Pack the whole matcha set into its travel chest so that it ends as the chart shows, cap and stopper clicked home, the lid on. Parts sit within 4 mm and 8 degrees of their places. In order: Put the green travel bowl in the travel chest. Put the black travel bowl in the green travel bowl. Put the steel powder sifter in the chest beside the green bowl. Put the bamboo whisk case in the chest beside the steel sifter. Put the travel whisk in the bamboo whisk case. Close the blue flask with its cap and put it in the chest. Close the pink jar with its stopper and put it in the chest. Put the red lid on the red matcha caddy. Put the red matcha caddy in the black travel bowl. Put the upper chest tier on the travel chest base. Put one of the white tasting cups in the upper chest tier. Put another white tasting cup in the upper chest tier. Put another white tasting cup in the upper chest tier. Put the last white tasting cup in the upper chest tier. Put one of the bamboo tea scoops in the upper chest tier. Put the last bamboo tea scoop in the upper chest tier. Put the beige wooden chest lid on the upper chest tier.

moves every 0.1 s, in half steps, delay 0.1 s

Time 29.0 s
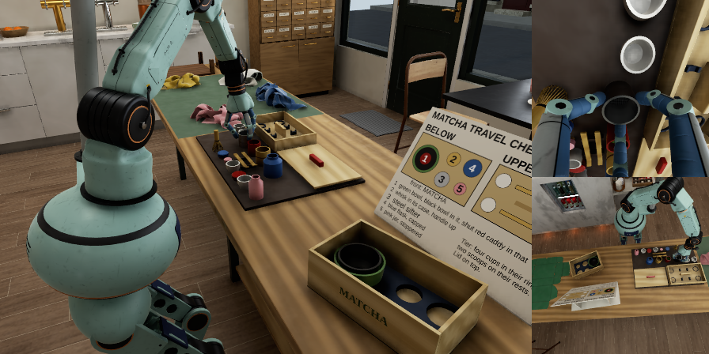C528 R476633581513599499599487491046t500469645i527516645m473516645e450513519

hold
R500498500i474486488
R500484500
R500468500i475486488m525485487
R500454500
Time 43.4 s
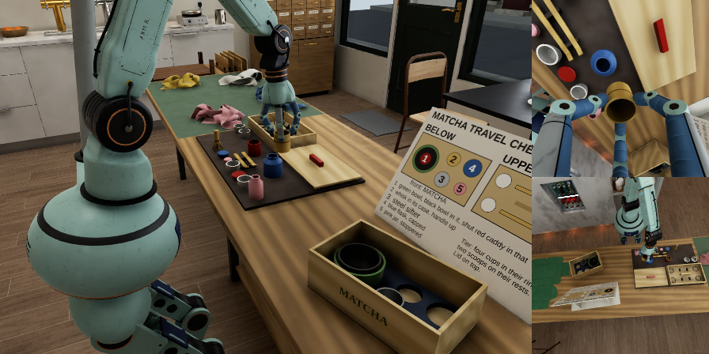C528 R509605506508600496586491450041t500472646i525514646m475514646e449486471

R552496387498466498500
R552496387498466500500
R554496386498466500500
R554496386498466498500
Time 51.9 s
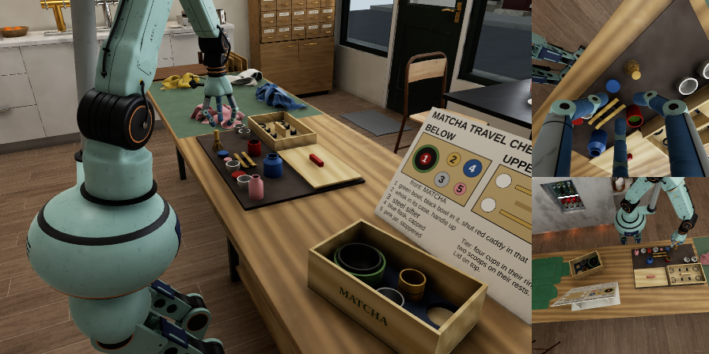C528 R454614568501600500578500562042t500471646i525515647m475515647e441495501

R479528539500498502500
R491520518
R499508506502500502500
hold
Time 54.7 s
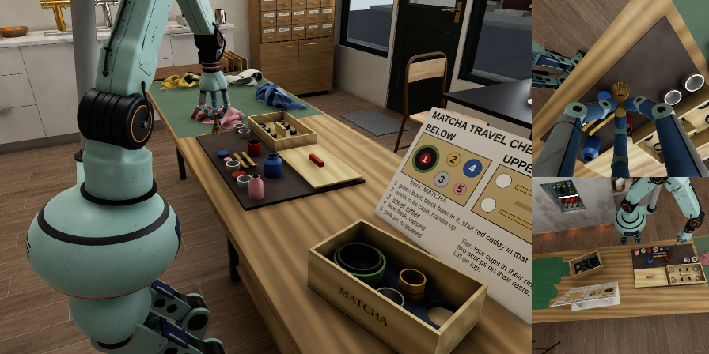C528 R454609568500600501578500562009t500487645i511506644m489507644e440493500

R550474418
R559480404
R564486397
R564490393
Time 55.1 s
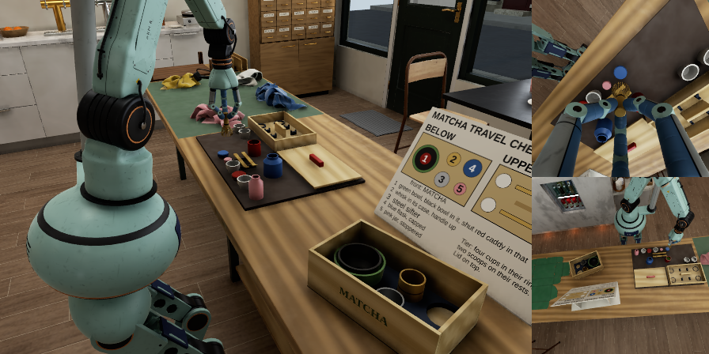C528 R467604548499600501578500562009t500487645i511506644m489507644e442487485

R564492393
R566492392
R566492392
R566492392
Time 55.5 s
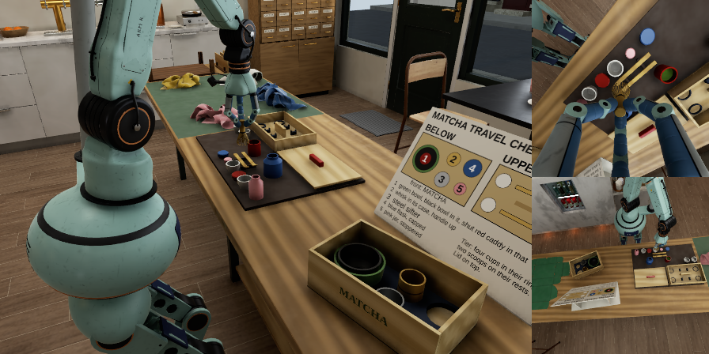C528 R481603525499600502578500562009t500487645i511506644m489507644e441483472

R566494392496498499500
R566494394
R564492397
R566492392
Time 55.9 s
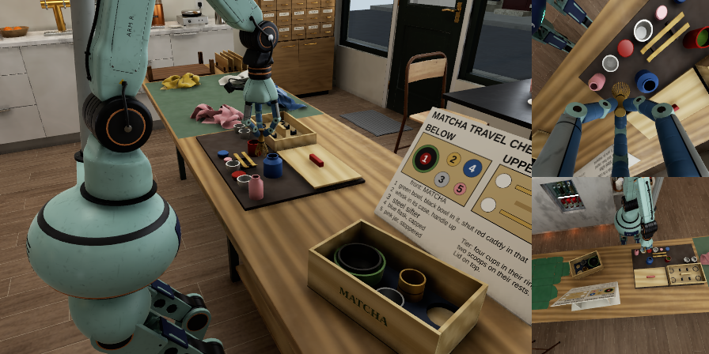C528 R496601501499600501578500563009t500487645i511506644m489507644e440482466

R566492392
R566494394
R568494394
R566494394m523485482
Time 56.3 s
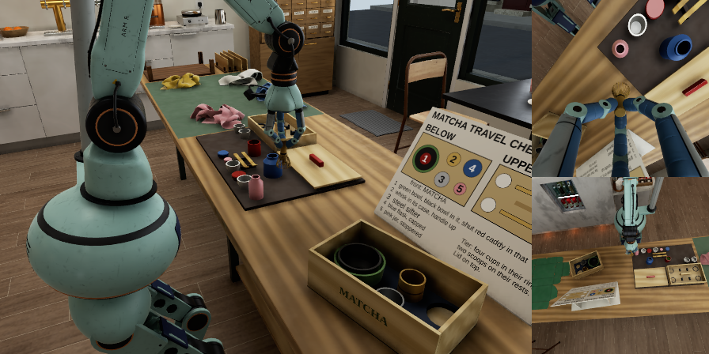C528 R512599475500600501578500563009t500487645i511506644m489507644e444483463

R566492394
R568492394
R568494392498498498500
R568494392
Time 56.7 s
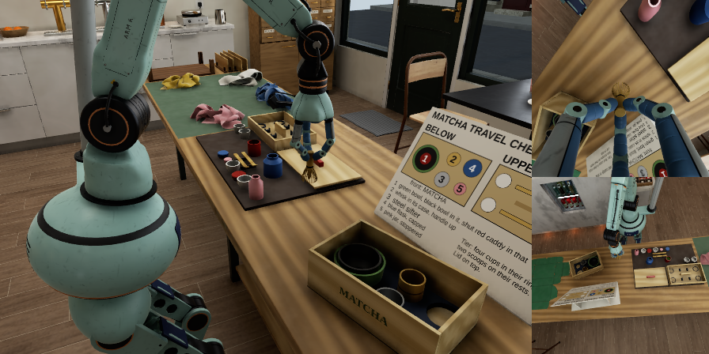C528 R525598455500600501577500564009t500487645i511506644m489506644e453486458

R568494392
R566494394
R568494392
R568494392
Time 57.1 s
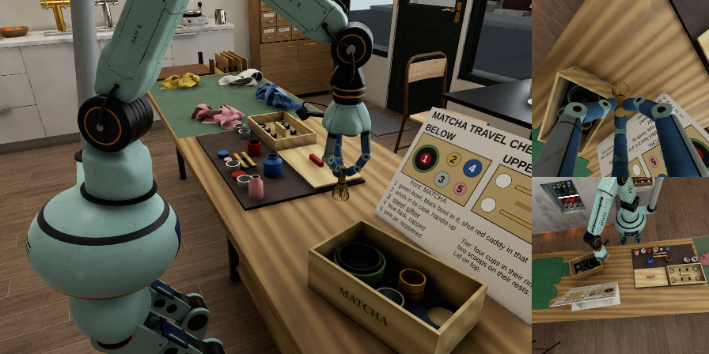C528 R540596431500600501577500564009t500487645i511506644m489506644e466492450

R568494392
R568496392
R566500394
R564510397
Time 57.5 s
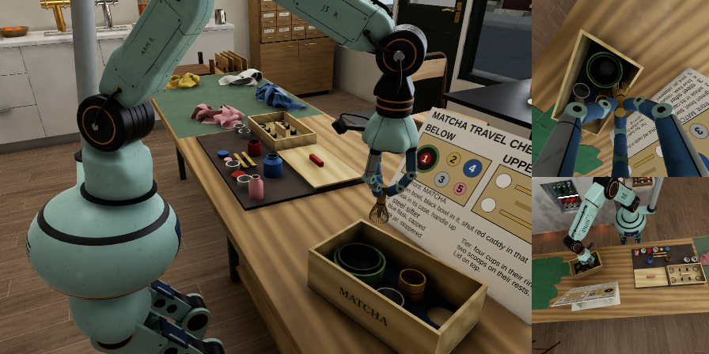C528 R554595408500600500577500564009t500487645i511506644m489506644e479503438

R560524406
R539550438
R518572474
R505566495498498498500
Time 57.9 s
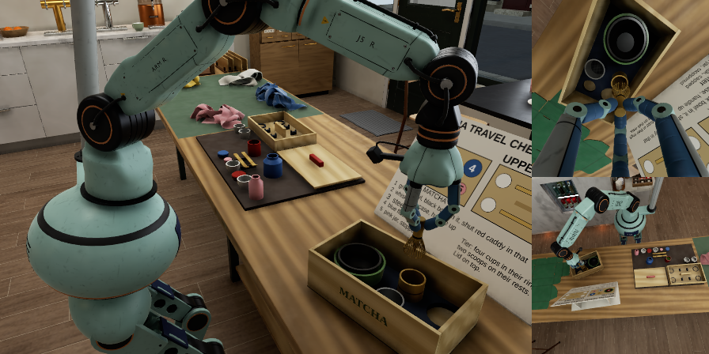C528 R563605394500600500577500564009t500487645i511506644m489506644e488516429

R500550500
R500528502
R500510502
hold
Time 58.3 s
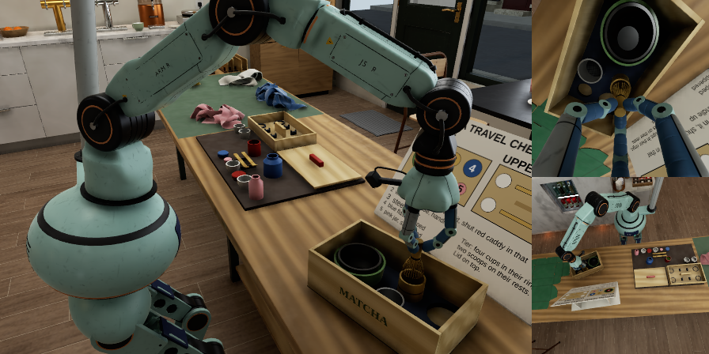C528 R563612394500600499576500565009t500487645i511506644m489506644e490518429

hold
R500516500
R500534500
R500544500
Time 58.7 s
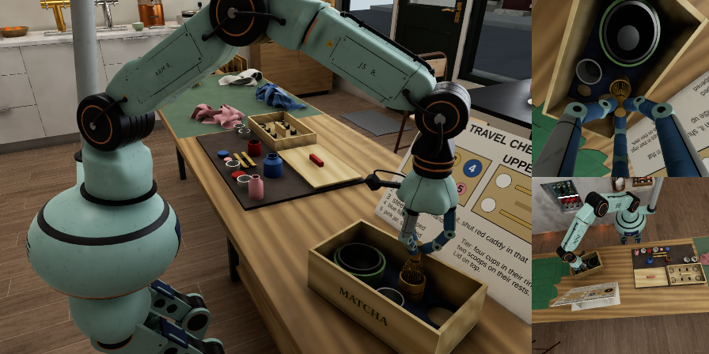C528 R563615394500600499576500565009t500487645i511506644m489506644e490520428

R500544500
R500542500i478486484
R500534500
R500520500
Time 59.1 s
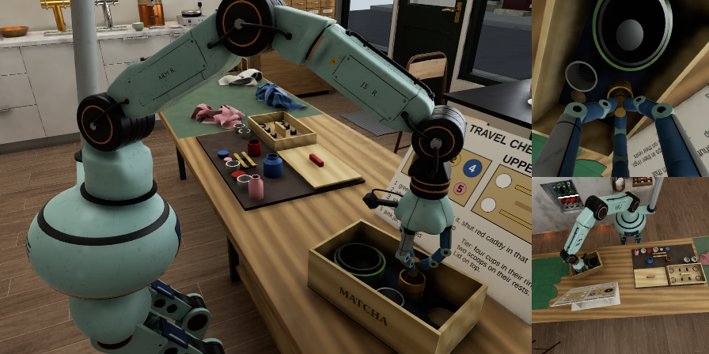C528 R563624394500600499576500565009t500487645i511506644m489506644e493523428

R500506500
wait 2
Rt500514492i483490489m518488487
Rt500505498i494496497m507496497
Rt500499500i501500500m499500500
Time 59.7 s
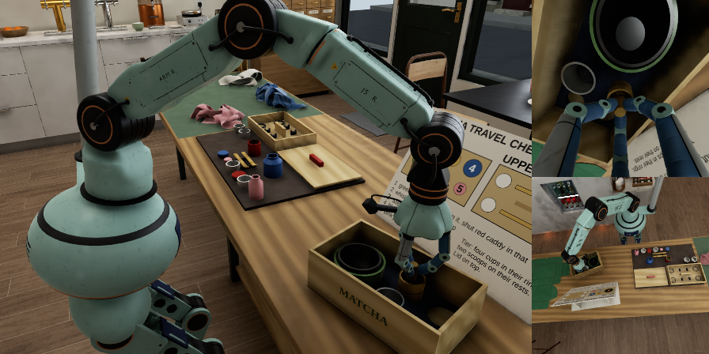C528 R563625394500600499576500565010t500486645i511506644m489506645e493524427

Rt500497500i503502500m497502500
Rt500496500i504502500m496502500
Rt500492500i507505500m493504500
Rt500493501i507504502m493504502
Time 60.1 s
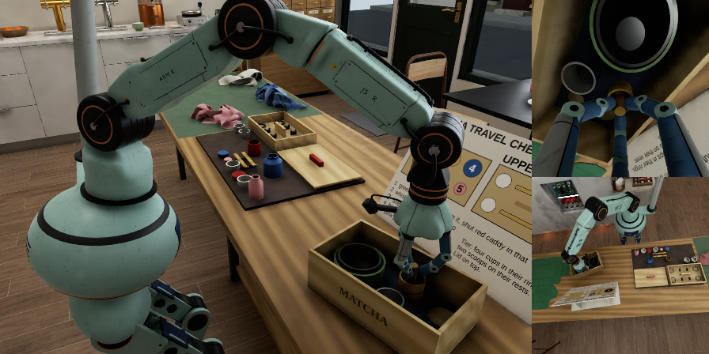C528 R563625394500600499576500565020t500481646i515509645m484509645e493524427

Rt500495501
R500498500
R500486500
R500472500t500499500
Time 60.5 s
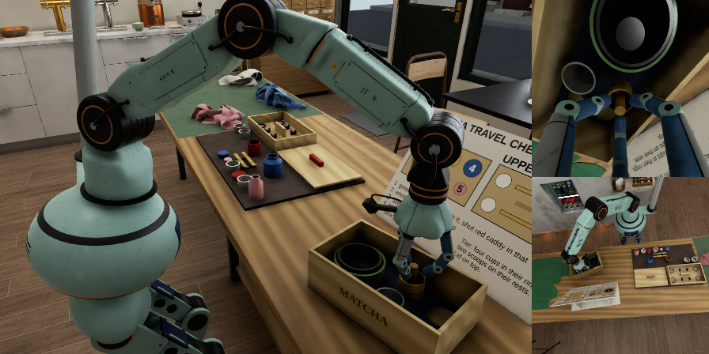C528 R563624394500600499576500565031t500476646i520512646m479512647e492523428

R500468500
R500474500i501501500
R500484500
hold
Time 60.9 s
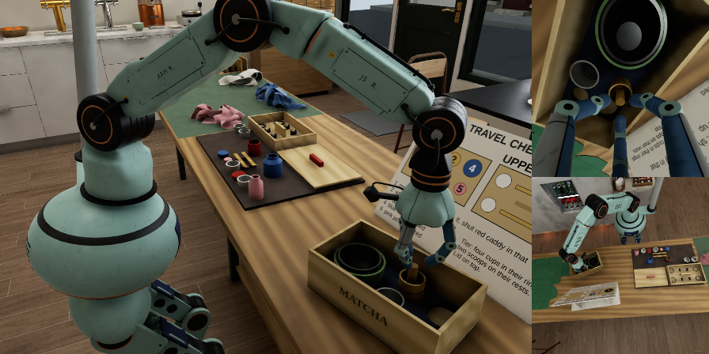C528 R563618394500600499576500565032t500476646i521512647m479512647e491521428

hold
hold
R495480507500502500500t500488500i510506500m489506500
R488462521500506500500t500485500i513507500m487508500
R467466551500512500500t500488500i511506500
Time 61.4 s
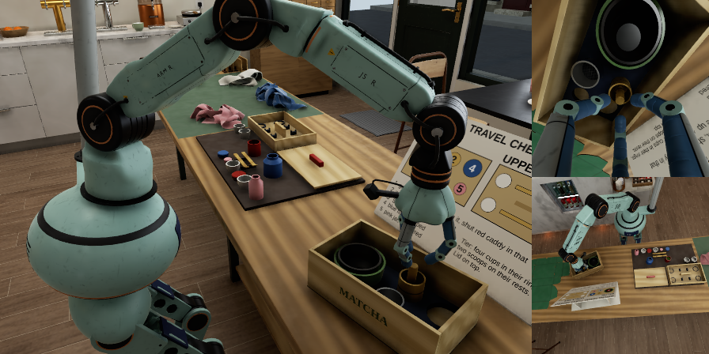C528 R563615395501600499577500564043t500470647i525515647m475514647e489517430

R448478581500518502500
R437490599500522502500
R432500606500526502500
R432504608500526502500
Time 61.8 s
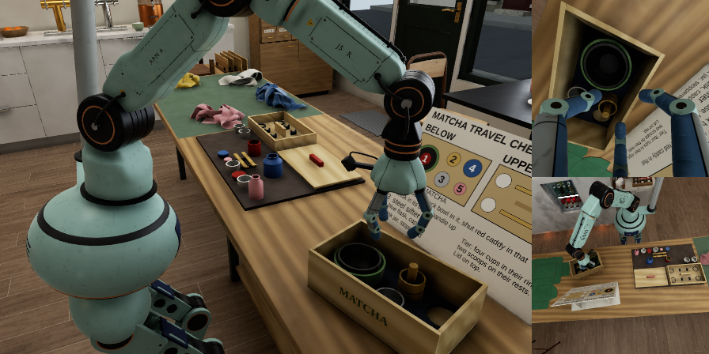C528 R551612413500600499586500552061t500461647i533519647m467520647e479503442

R432506608500524502500
R432506606500524502500
R432508608502526500500
R432508608502526500500
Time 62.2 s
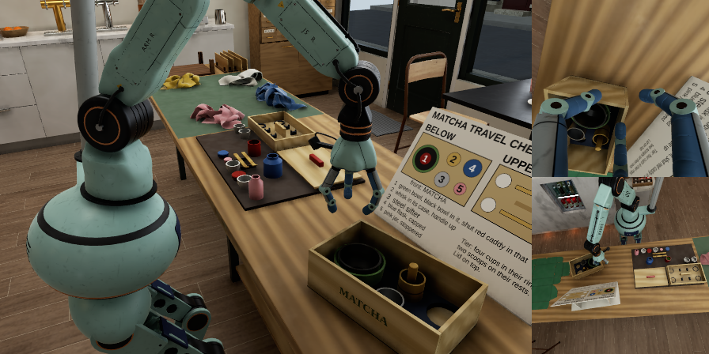C528 R536613436500600499594501534061t500461647i534519647m466520647e469494453

R432508608502526502500
R432506606502524502500
R432506606500524502500
R432508608500526502500
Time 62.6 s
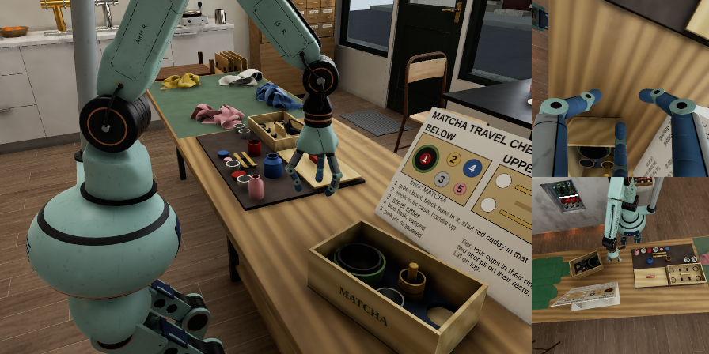C528 R520614460500600499599500515061t500461647i534519647m466520647e459488461

R434508608502526502500
R434508608502524502500
R434508606502524502500
R432508608502526502500
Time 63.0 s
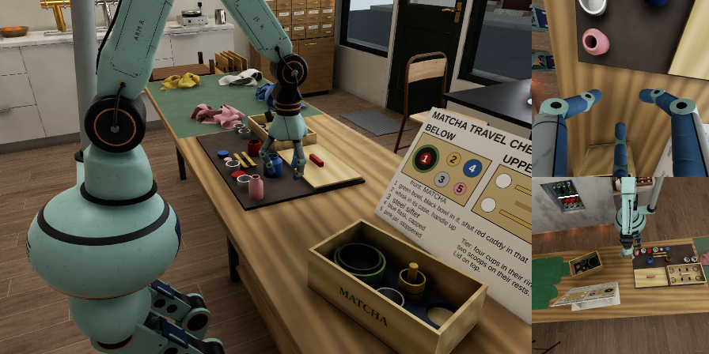C528 R503616486499600499600501494062t500461647i534519647m466520647e452486468

R434508608502526502500
R434508608502524502500
R434508608502524502500
R433508610502526502500
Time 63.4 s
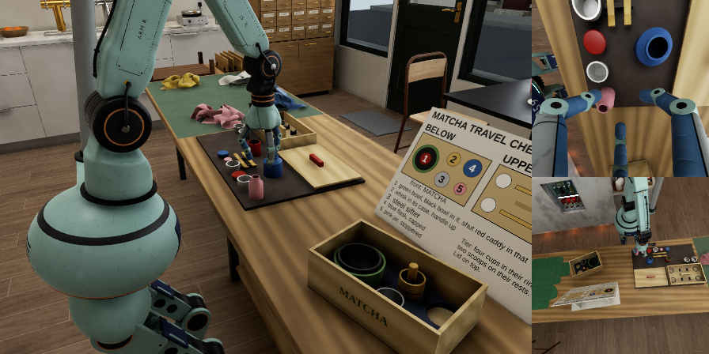C528 R490618507499600499597501477062t500461647i534519647m466520647e449486475

R433508610502526502500
R434508608504524501500
R434508608504524501500
R433512610502526502500
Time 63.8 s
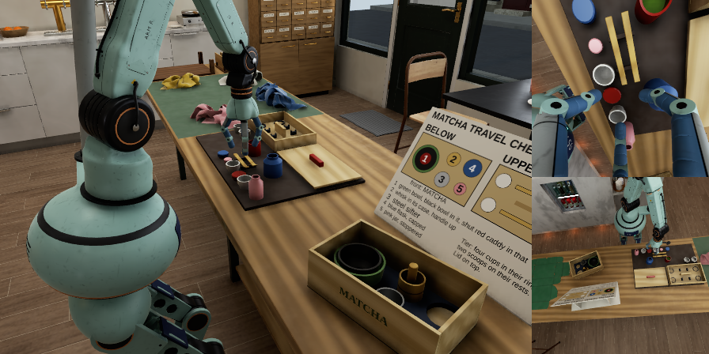C528 R475620530499600500591501459062t500461647i534519647m466520647e447489486

R436518607502524502500
R441528598502522502500
R450538582502518502500
R473546550502512502500
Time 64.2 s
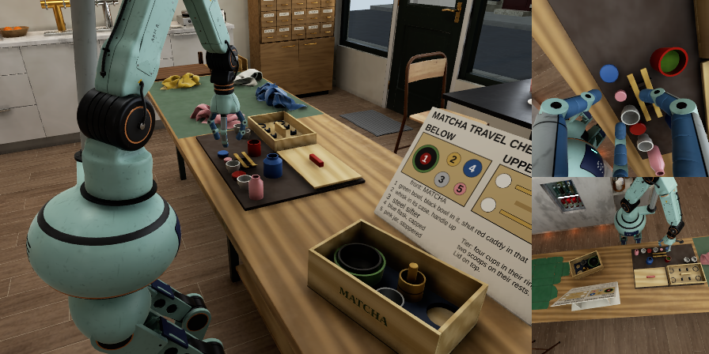C528 R460624552498600500582501443062t500461647i534519647m466520647e445496500

R491544518
R500528502502500500500
hold
hold
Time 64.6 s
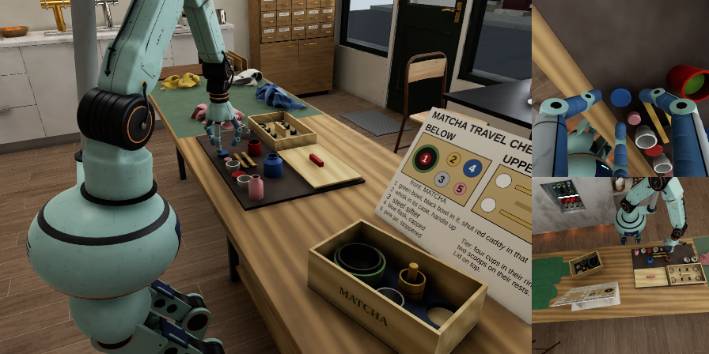C528 R458632556498600501580502440062t500461647i534519647m466520647e447499505

hold
R500514502t500512500i490494500m510494500
R500530502
R500534500t500512500i489494500m511494500
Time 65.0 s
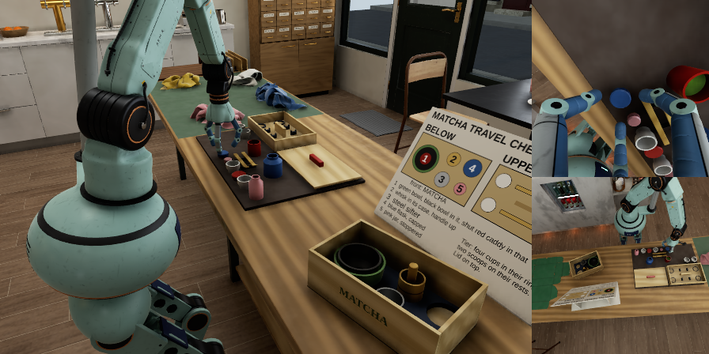C528 R458634556498600501580502440051t500467647i530517647m471517647e447501507

R500530500t500502499i497498499m503498499
R500518500t500510497i488493495m513493495
Rt500502500i497498499m504498499
Rt500511497i487493495m513492495
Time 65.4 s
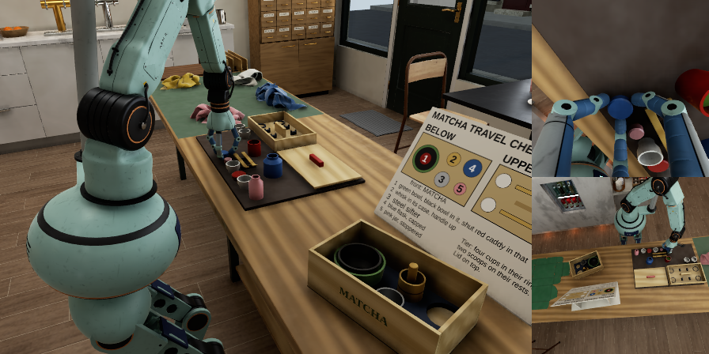C528 R458639556498600501580502440032t500476646i521512645m479512645e448503509

Rt500518492i477487488m522487488
Rt500522489i472484483m527484483
Ri474485484
R500496500
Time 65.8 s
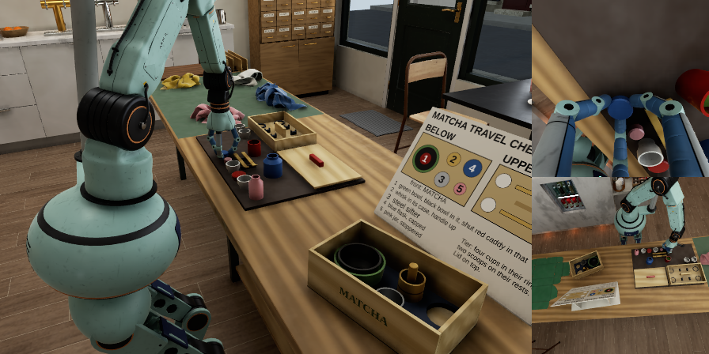C528 R458639556498600501580502440030t500477646i520511645m480511646e448503509

R500478500
R502456498500502500500i474485484
R516438485500514500500
R536430473500530500500
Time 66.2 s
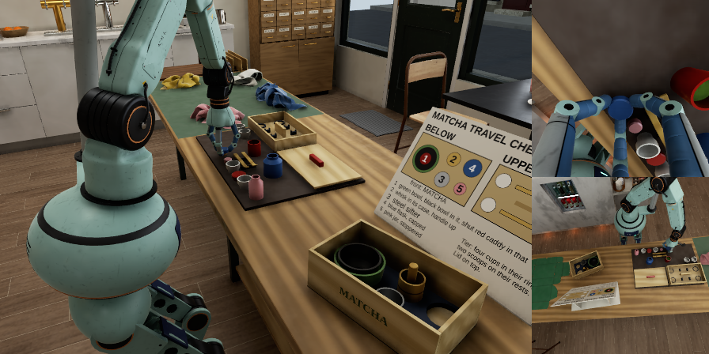C528 R459632556499600502579502439030t500477645i520511645m480512645e447498503

R557444457500548500500
R573462444498562500500
R580472436498566500500
R580476436498566500500
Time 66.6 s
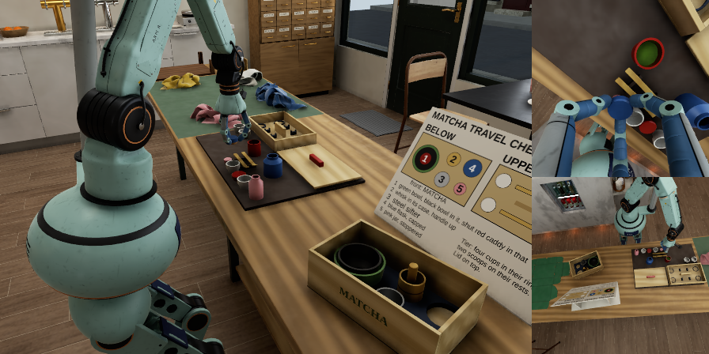C528 R472621545499600502550502413030t500477645i520511645m480512645e449492491

R580482438498568500500
R581486440500568498500
R575494441500564498500
R569502445498558498500
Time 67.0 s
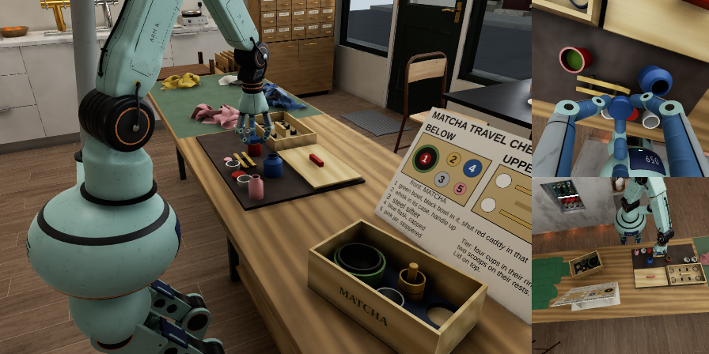C528 R490617532499600503501503400030t500477645i520511645m480512645e453491484

R552516460498542498500
R529524478498524498500
R511518492500510498500
hold
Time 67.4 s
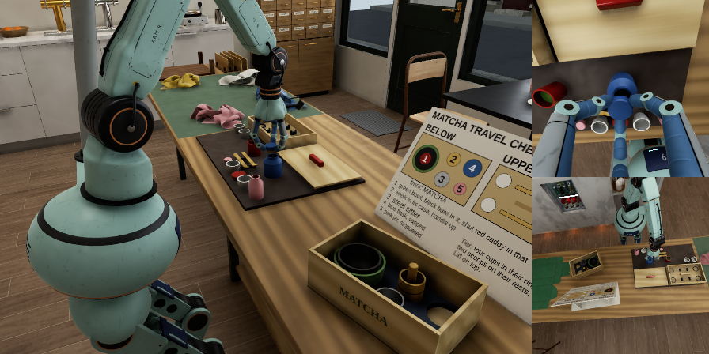C528 R500621524500600502473502404030t500477645i520511645m480512645e458493483

R500500500m527486483
hold
R500502500
R500512500
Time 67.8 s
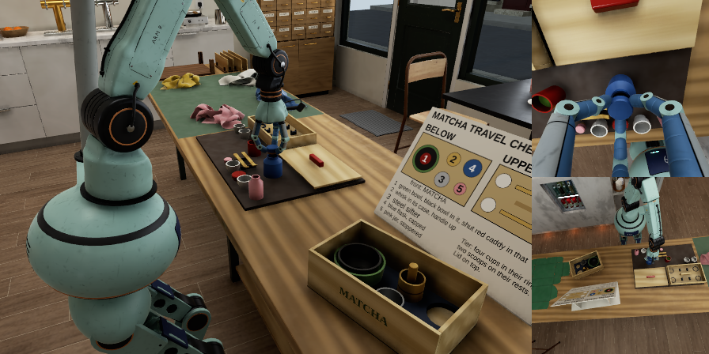C528 R500621524501600502474502404030t500477645i520511645m480512645e458493484

R500522500
R500526500
R500524500
R500516500
